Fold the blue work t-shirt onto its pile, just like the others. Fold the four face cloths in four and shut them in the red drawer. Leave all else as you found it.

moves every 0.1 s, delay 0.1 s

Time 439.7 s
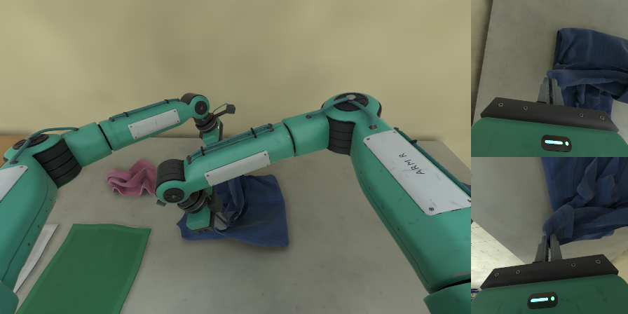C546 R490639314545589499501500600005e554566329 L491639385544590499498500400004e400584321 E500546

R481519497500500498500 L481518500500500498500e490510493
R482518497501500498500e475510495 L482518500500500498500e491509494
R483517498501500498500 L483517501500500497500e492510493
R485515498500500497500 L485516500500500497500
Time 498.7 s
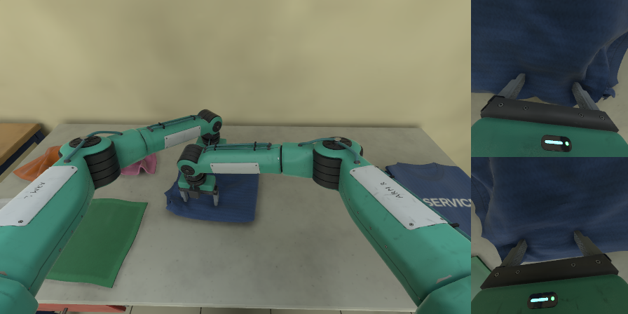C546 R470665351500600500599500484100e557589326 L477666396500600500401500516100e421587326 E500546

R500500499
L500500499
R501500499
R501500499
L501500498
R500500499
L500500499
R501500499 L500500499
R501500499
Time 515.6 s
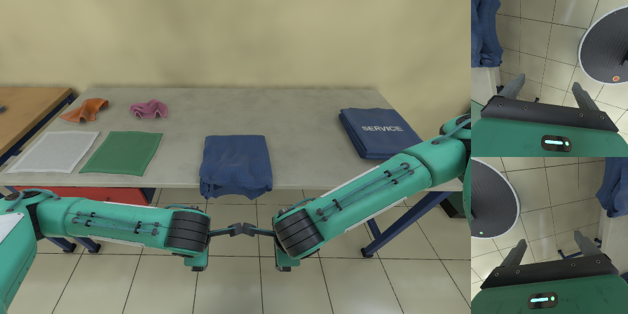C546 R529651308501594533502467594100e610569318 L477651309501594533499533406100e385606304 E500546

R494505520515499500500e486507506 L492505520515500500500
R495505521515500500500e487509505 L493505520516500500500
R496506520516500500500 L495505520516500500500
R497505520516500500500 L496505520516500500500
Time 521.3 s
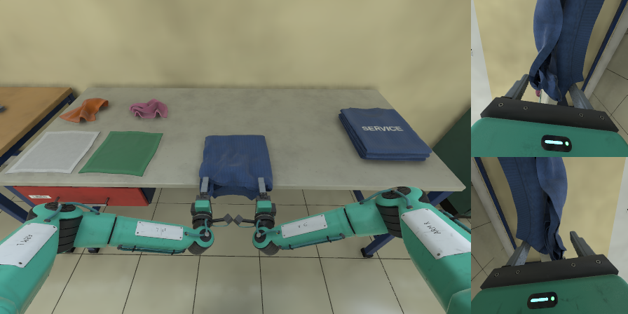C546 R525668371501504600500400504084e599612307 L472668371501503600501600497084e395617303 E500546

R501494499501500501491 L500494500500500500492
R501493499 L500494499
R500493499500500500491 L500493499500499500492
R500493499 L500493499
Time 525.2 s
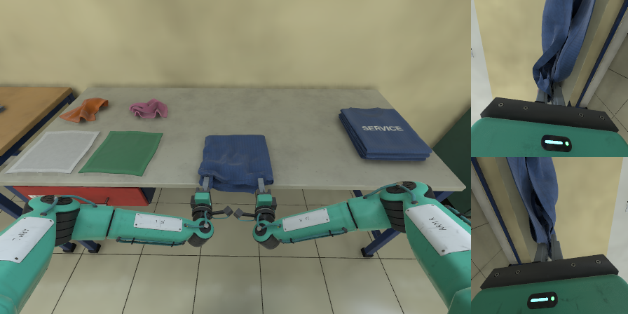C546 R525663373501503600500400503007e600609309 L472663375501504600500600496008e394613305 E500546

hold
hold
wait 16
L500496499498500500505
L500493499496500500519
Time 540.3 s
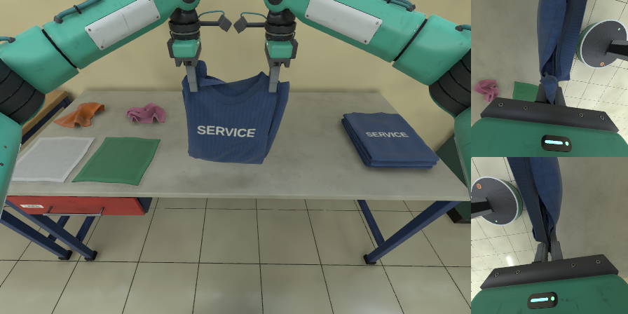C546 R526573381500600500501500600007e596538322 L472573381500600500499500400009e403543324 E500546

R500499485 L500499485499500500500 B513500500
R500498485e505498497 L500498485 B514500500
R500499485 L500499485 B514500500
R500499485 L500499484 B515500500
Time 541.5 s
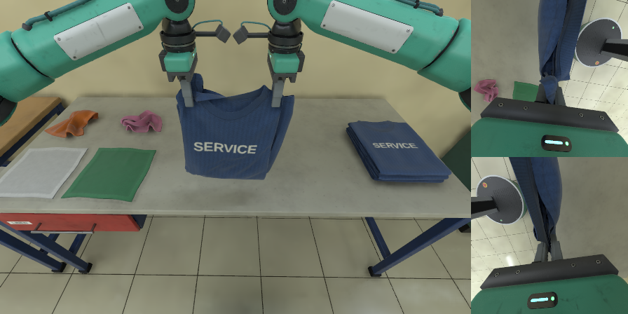C546 R526573362500600500501500600007e605538317 L471573363500600500499500400009e393543320 E500546

R500498480 L500498481 B517500500
R500498481 L500499481 B518500500
R500499481e505499497 L500499481 B518500500
R500499481e505496496 L500499481 B518500500
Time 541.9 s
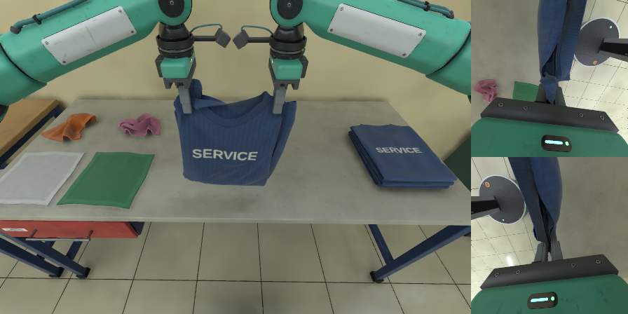C546 R526573354500600500501500600007e608538317 L471573355500600500499500400009e390544319 E500546

R500499481e505499497 L500499481 B518500500
R499498480e504501498 L499498480 B518499500
R500499480e504501498 L499498480 B518499499
R500499481 L500499480 B518500499
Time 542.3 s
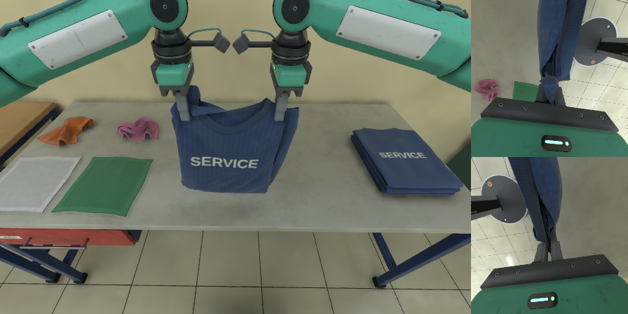C546 R525573348500600500501500600007e610537314 L471573349500600500499500400009e388544317 E500546

R501499481 L501499480 B519501500
R499499481 L500499481 B519500500
R499499480 L499499481 B519500500
R500499480 L500499480 B518500500
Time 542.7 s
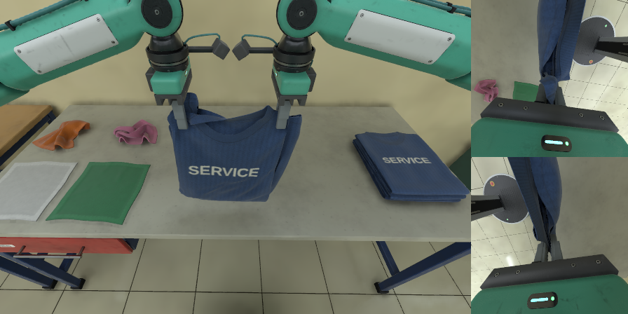C546 R525573339500600500501500600007e613536314 L471573340500600500499500400009e386544317 E500546

R501499480 L500498480 B518500500
R500498480 L500498480e496496497 B518500500
R500498481 L500499481 B518500500
R500499482 L500499481 B518500500
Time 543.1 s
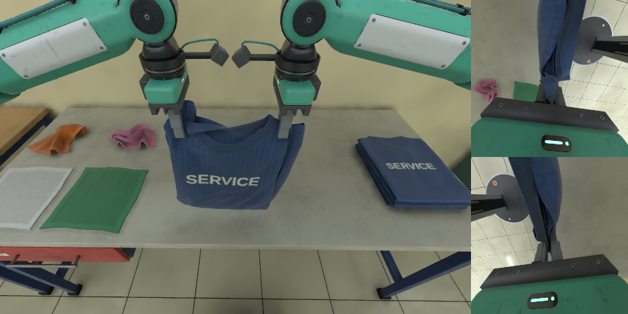C546 R525573332500600500501500600007e614536313 L471573332500600500499500400009e383542315 E500546

R500499482 L500499481 B518500499
R500499482 L500499481 B517500499
R500499481e503496497 L500499482 B517500500
R500499481 L500499482 B517500500
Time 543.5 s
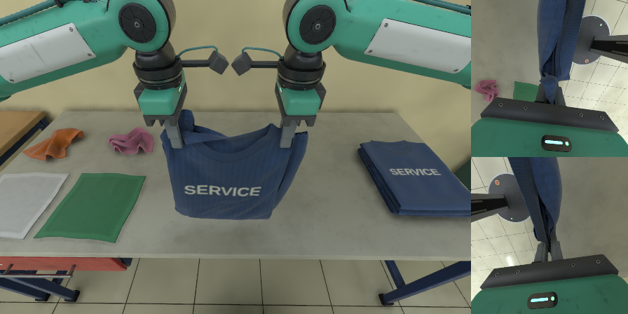C546 R525573325500600500501500600007e615536311 L471573326500600500499500400009e383542314 E500546

R500498482 L500499482 B517500500
R500499483 L500499483 B516500500
R500499483 L500499483 B516500500
R500499483 L500499483 B516500500
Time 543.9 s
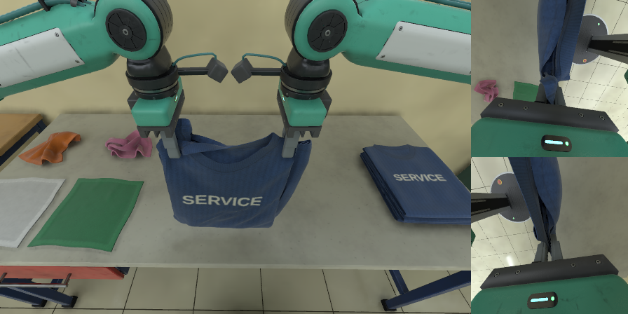C546 R525573318500600500501500600007e616534311 L471573318500600500499500400009e382541314 E500546

R500499483 L499499483 B515499500
R500499484 L500499484 B515500500
R500499484 L500498484 B514500499
R500499485 L500498485 B514500499
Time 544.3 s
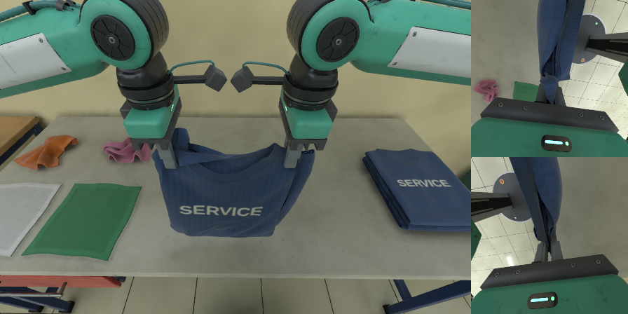C546 R525573311501600500501500600007e616533310 L471573312500600500499500400009e381541313 E500546

R499499486 L499499485 B513500500
R500499485 L500499485 B513500500
R500499486 L500499486 B513500500
R500499487 L500499487 B512500500
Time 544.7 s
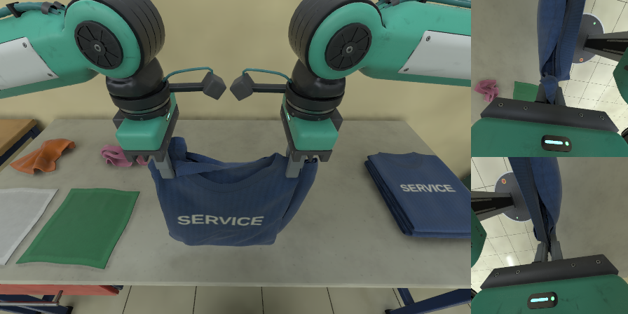C546 R525573306501600500501500600007e616532310 L471573306500600500499500400009e381540313 E500546

R500499488 L501499488 B512500500
R500499488 L500499488 B511500500
R500498488e502495498 L500499488 B510500500
R500499489 L500499489 B509500500
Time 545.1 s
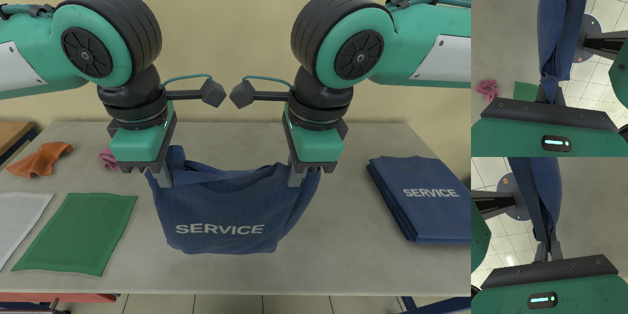C546 R525573302501600500501500600007e616531309 L471573302500600500499500400009e381539312 E500546

R500499489 L500499489 B509500500
R500499490 L500499490e499496498 B509500500
R500499492499500501500 L500499491 B508500500
R500499492 L500499491 B508500500
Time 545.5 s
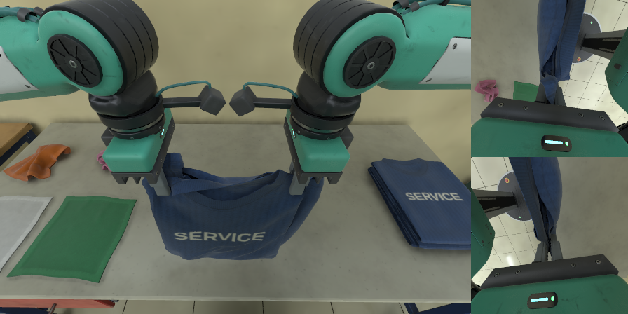C546 R525573298501600500501500600007e616529309 L471573299500600500499500400009e381538312 E500546

R500499492 L500499492 B507500500
R500499492 L500499493 B506500500
R500499493 L500499494 B505500500
R500499493 L500499493 B504500500
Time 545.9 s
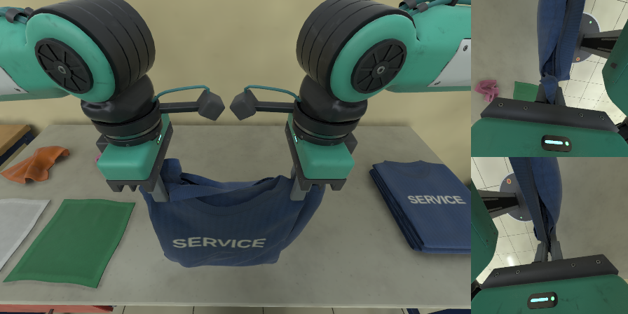C546 R525573295500600499501501600007e616528309 L470573296500600500499500400009e381536312 E500546

R500499495 L500499494 B504500500
R500499496 L500499495 B503500500
R500499497 B503500500
R500499497 L500499497
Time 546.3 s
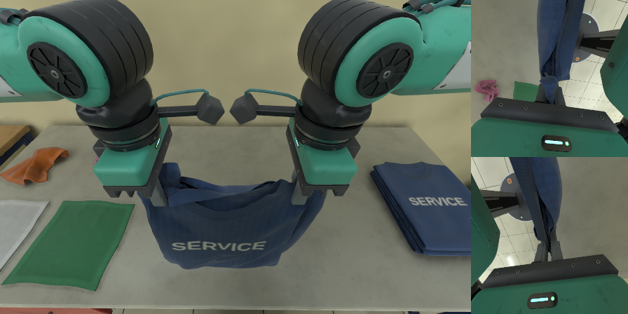C546 R525573293500600500501500600007e615528309 L470573294500600500499500400009e382536312 E500546

R500499497
hold
hold
hold
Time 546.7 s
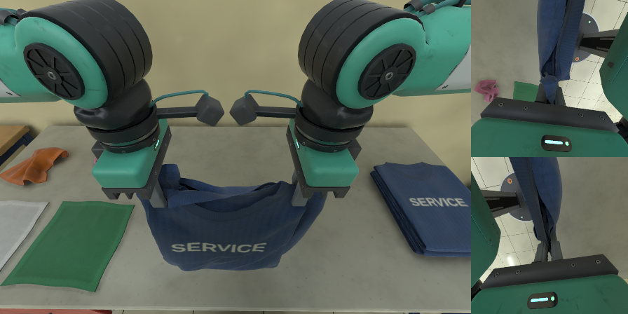C546 R525573293500600500501500600007e615528309 L470573294500600500499500400009e382536312 E500546

hold
hold
hold
B500499500
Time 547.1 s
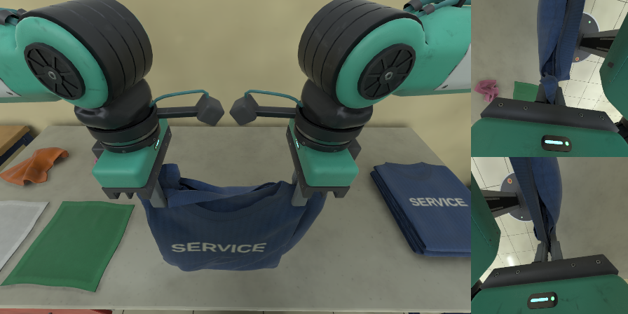C546 R525573293500600499501501600007e615528309 L470573294500600500499500400009e382536312 E500546

B501495500
B502487500
B503479500
B504471500
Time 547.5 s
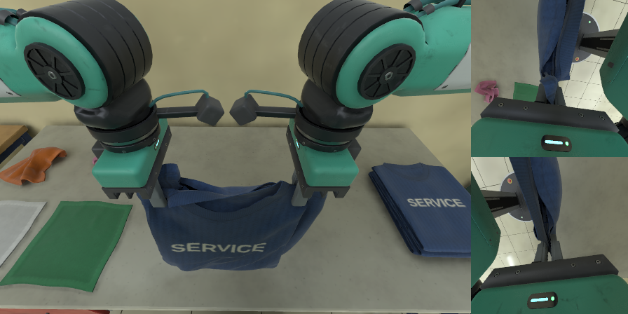C546 R525573293500600500501500600007e617528309 L471573294501600500499500400009e383536312 E500546

B505463500
B506456501
B507451501
B508446500
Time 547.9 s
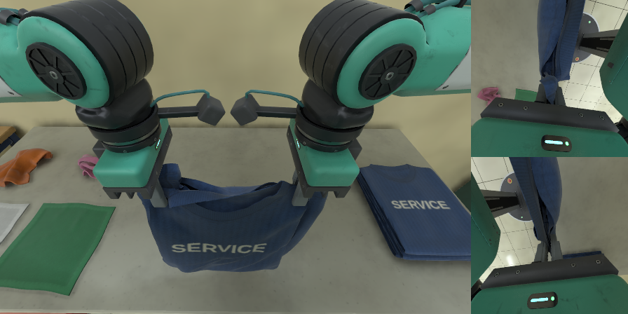C546 R525573293500600500501500600007e616528309 L470573294500600500499500400009e382536312 E500546

B509440500
B510435500
B510432500
B510429500
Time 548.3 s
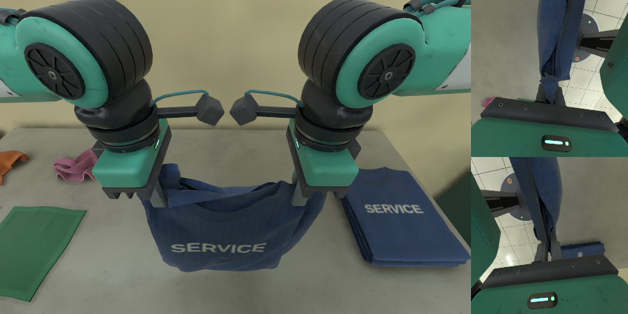C546 R525573293500600499501501600007e616528309 L470573294500600500499500400009e382536312 E500546

B510427501
B511426501
B511426500
B511427500
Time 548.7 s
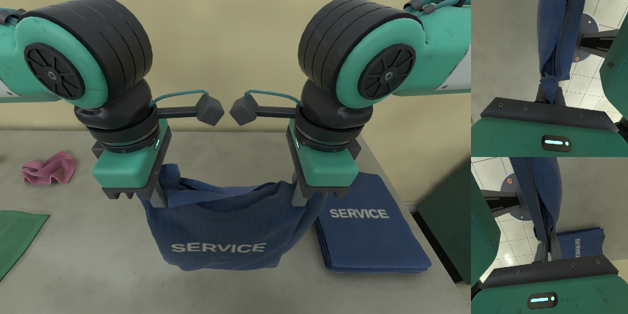C546 R525573293500600500501500600007e611528308 L470573294500600500499500400009e378536311 E500546

B510429500
B510431501
B509434501
B509438500
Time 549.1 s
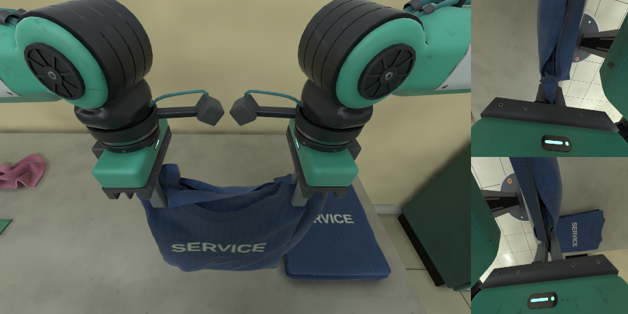C546 R525573293500600500501501600007e615528309 L470573294500600500499500400009e381536312 E500546

B508443500
B508448500
B507454500
B505461500
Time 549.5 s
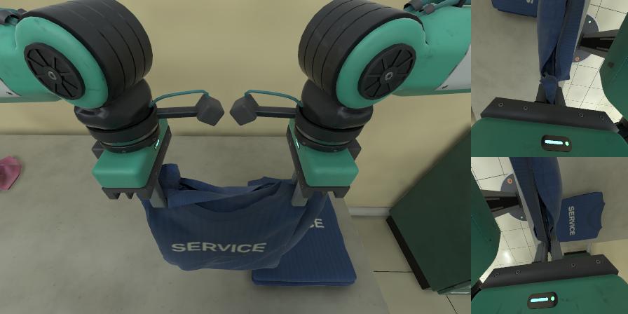C546 R525573293500600499501501600007e615528309 L470573294500600500499500400009e381536312 E500546

B504468500
B503476500
B503484500
B501492501
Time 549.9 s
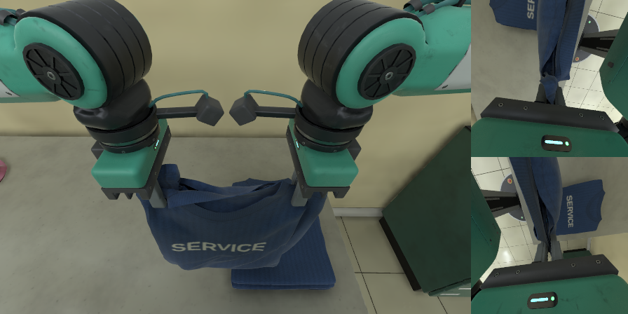C546 R524573293500600500501500600007e614528309 L470573294500600500499500400009e380536312 E500546

hold
hold
hold
hold
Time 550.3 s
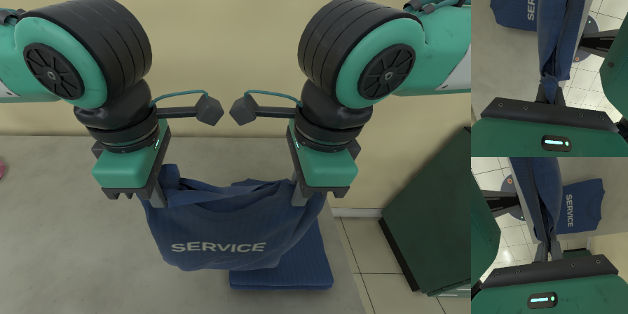C546 R525573293500600500501500600007e616528309 L470573294500600500499500400009e382536312 E500546

hold
hold
hold
hold
hold
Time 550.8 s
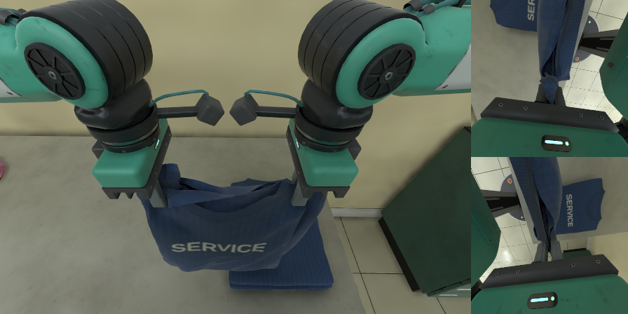C546 R525573293500600499501501600007e615528309 L470573294500600500499500400009e382536312 E500546

hold
R508499499499500499500 L508500499499500499500
R516499499 L517501499498500499500
R521499500498500498500 L522502499498500499500
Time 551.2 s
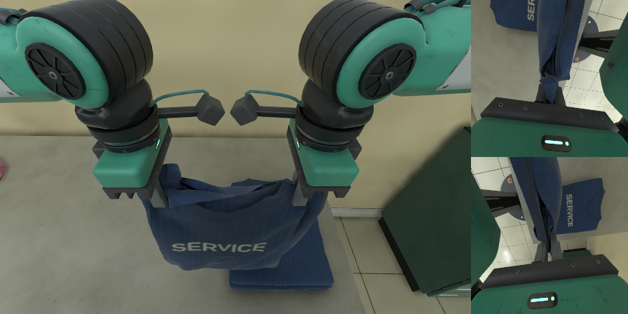C546 R526573293500600499501501600007e616528308 L471573294501600500499500400009e383536312 E500546

R522498500498500498500 L522502499498500498500
R521498500498500498500 L520502499498500498500
R519498499498500498500 L519502499498500498500
R519498499498500498500 L519501499498500498500
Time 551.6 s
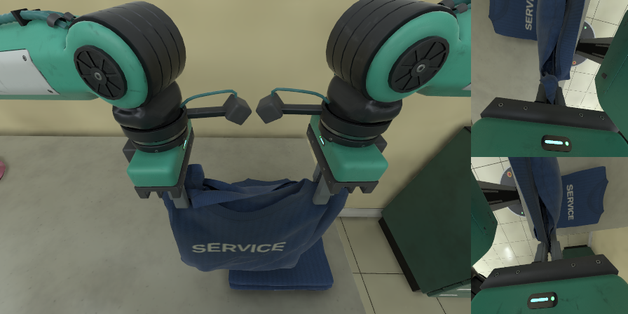C546 R535573293503600497501503600007e625532302 L481574294503600497499497400009e392536318 E500546

R520498500498500498500 L520501499498499498500
R520499500498500498500 L520502499498499498500
R520499500498500498500 L520502499498500498500
R519498500498500498500 L520501499498500498500
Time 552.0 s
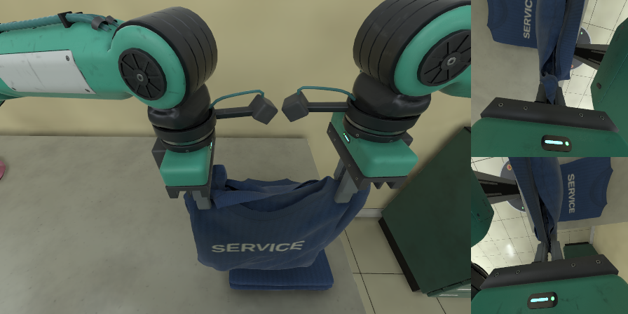C546 R543572294505600494501506600007e632535297 L489575294505600494500494400009e400536322 E500546

R519498500498499497500 L520501499498500498500
R519498499e515504485 L519502499498500498500
R519498499498500498500 L519502499497500498500
R518498499498500498500 L519502499497500498500
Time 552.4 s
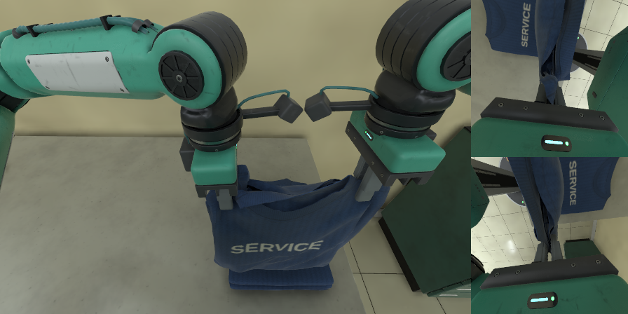C546 R551572294508599492500508600007e637537292 L497576294508599492499492400009e405537324 E500546

R517498500498500498500 L518501499498500498500
R511499500 L511500499
Le501498500
hold
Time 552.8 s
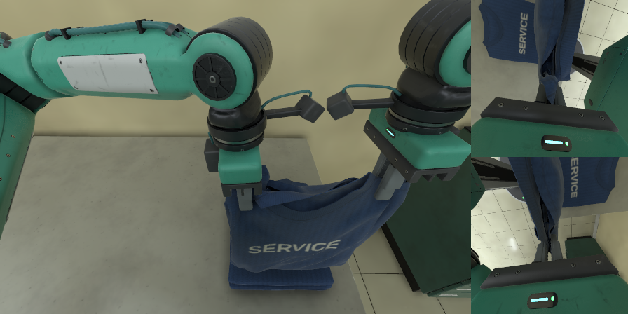C546 R558572294510599490501510599007e641539287 L504577294510599490499490401009e411538326 E500546

hold
R498498499
hold
hold
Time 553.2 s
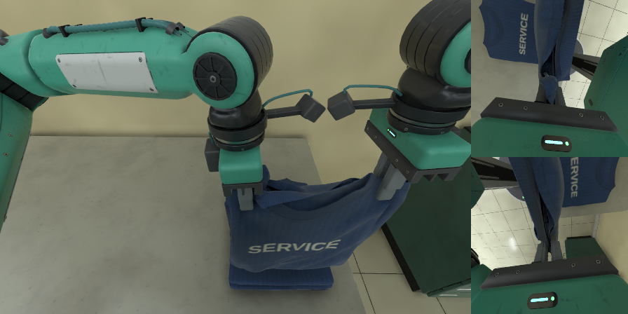C546 R558572294510599490501510599007e641539287 L504577294510599490499490401009e411537326 E500546

R498498499 L499500498
L498500498
hold
hold
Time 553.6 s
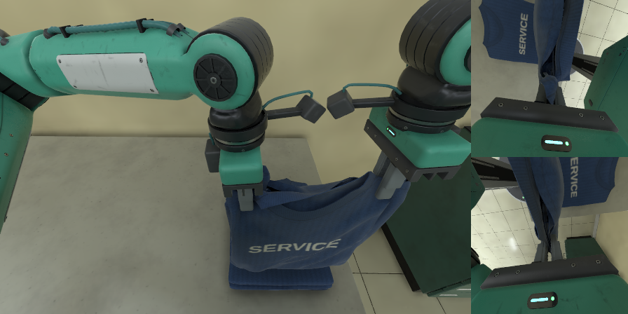C546 R557571295510599490501510599007e641539287 L504577294510599490499490401009e411537326 E500546

hold
hold
hold
R499499498
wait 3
R499501493498500500500 L498501493498500499500
R498503488497500499500 L498503487496500499500
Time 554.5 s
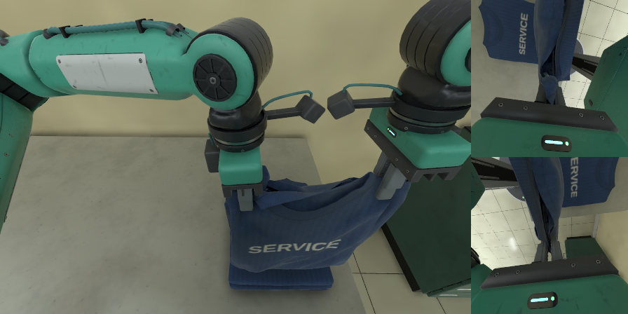C546 R558571294510599490501510599007e641539287 L504577294510599490499490401009e411537326 E500546

R498505486496500499500 L498504485496500500500
R498505486496500500500 L498504486496500500500
R499505488496500500500 L498505488496499500500
R498505489496500500500 L498505489496500499500
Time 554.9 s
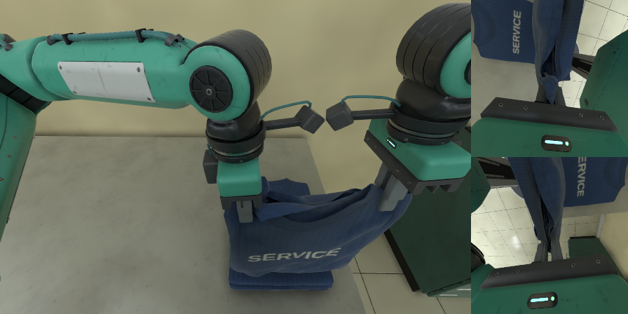C546 R557574290510598485501515599007e641539287 L504579289510598485499485401009e412539326 E500546

R498506491496500500500 L499505491496500499500
R498506493496500500500 L499505493496500500500
R499505494497500499500 L499506494497500500500
R499505495 L499506495498500500500
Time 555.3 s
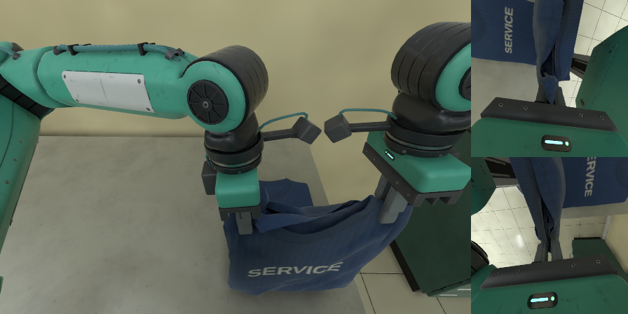C546 R557576286510597480501520598007e642541287 L503582286511597480499480402009e412542327 E500546

R499506496499500500500 L498507496
R499507497 L499507496499500500500
R499507497499500500500 L499507496
R499506497 L499506497
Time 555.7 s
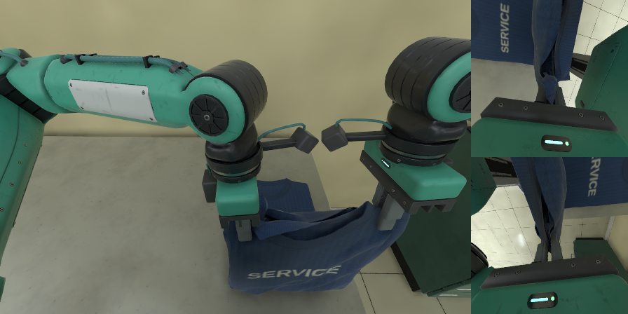C546 R557579285511597478501522598007e642542288 L503585285511597479499479402009e412544327 E500546

R499506497499500500500 L499506498499500500500
R499506498 L499506499
R499506501498500500500 L499507500498500499500
R499506503e499502501 L499506503497500499500
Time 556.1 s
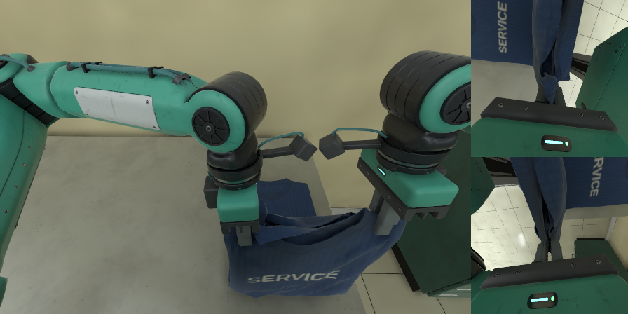C546 R557583285510597477501523597007e642545288 L503588284510597478499478403009e411547328 E500546

R498506507497500500500 L498506507497500500500
R498505510 L498505510497500500500
R499505513498500500500 L499505512497500500500
R499505515497500499500 L499505514
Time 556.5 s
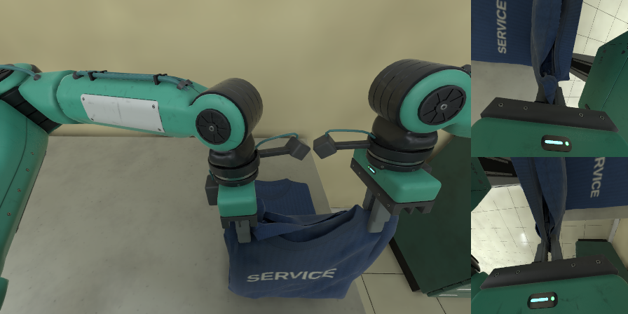C546 R557586289510596474501526597007e642546289 L503591288511596474499474404009e409551328 E500546

R499506515497500499500 L499506515498500500500
R499507515498500500500 L499507514497500500500
R499508514497500500500 L499507514496500500500
R499508514496500500500 L499508514496500500500
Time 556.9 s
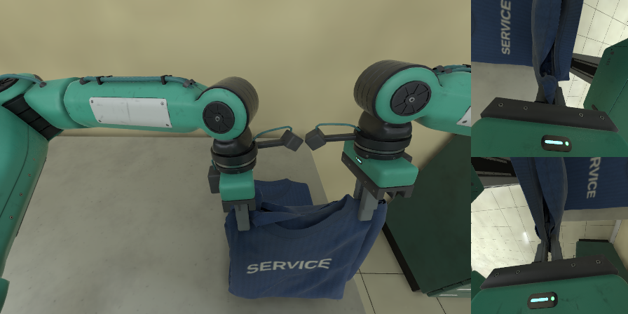C546 R557588294511595471501529596007e641549290 L503594293511595471499471404009e408554327 E500546

R499509515496500500500 L499509514496500500500
R499510516496500500500 L499510514496500500500
R499511516496500500500 L499510515496499500500e495508499
R499511515496500500500 L499511515495499499500
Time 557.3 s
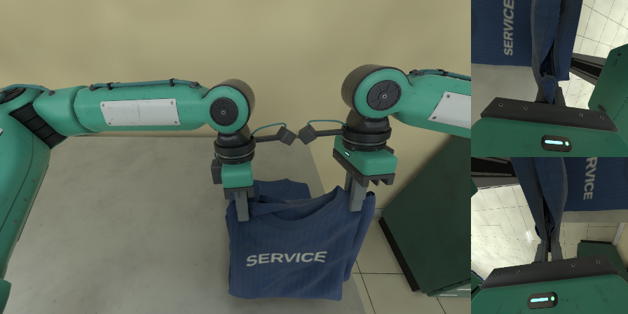C546 R557592301510593465501535594007e639552293 L503597300510593466499466406009e407559327 E500546

R499512516496500500500e493498507 L499511516495500499500
R499513516496500499500e494494507 L499512516496500500500
R499512517496500500500e492496508 L499513515496500500500
R500512516496500500500e493503508 L499513515496500500500
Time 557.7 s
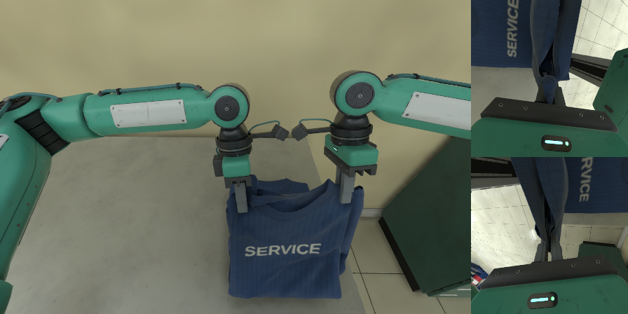C546 R557598309511591459501541591007e636552296 L503603308511591459500459409009e406564327 E500546

R500513516495500500500e493510509 L499513515495500500500
R499514516495500500500e492511510 L500513515495500500500
R499515516495500500500e491508510 L500514516495500500500
R499516516496500499500e489501511 L499515516495500500500
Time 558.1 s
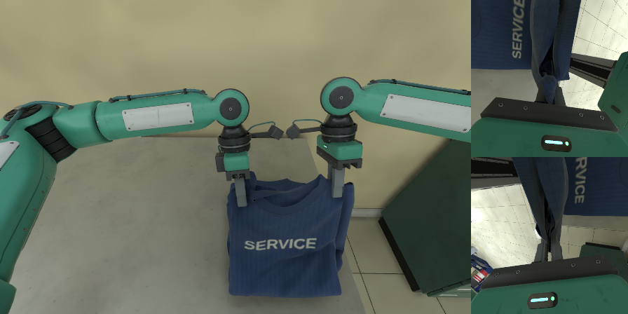C546 R557604317510587453501548588007e633555300 L504609315511588453499453412009e407569327 E500546

R499516516496500499500e489498511 L499515515495500500500
R499515517496500500500e487500512 L499516515495500500500
R499516516495500500500 L499517515495500500500
R500517515495500500500 L500516515495500500500
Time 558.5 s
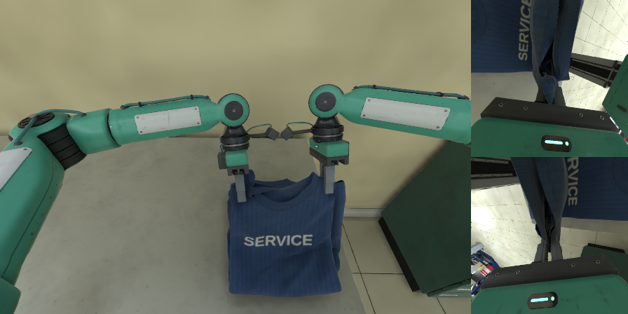C546 R557611324510584447501553585007e629556304 L504616322510584447500447415009e409574327 E500546

R500516515495500500500 L500515514495500500500
R500516514496500500500 L499515513496500500500
R499516513496500500500e486502512 L499515513496500499500e505506500
R499515513496500500500e484496512 L499515513496500499500e510509501
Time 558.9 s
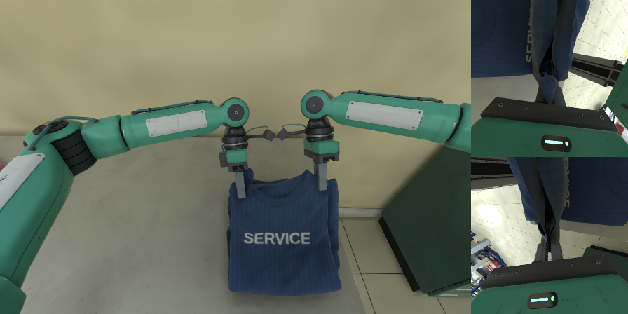C546 R557619331510580441501559581007e624559308 L504623328510580441499441419009e412578326 E500546

R499514514497500499500e484498512 L499515513497500500500
R499516513497500499500 L499515513497500500500
R499516512497500500500 L500515512497500500500
R500515512497500500500 L500515512496500500500
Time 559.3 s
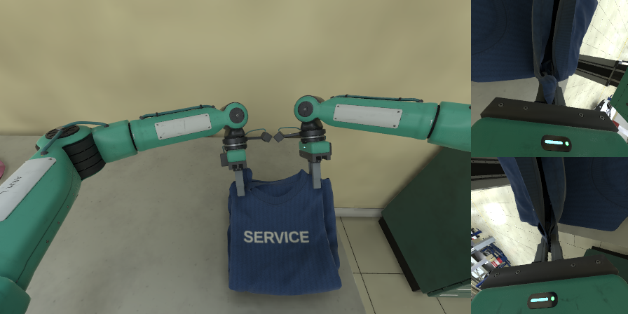C546 R558625337510577437501563577007e619560312 L504629334511577438499437422009e416582327 E500546

R500514512497500500500 L499515511496500500500
R499515511497500500500 L499514510497500500500
R499514510497500500500 L499514510497500500500
R499513509497500500500 L499512510497500500500
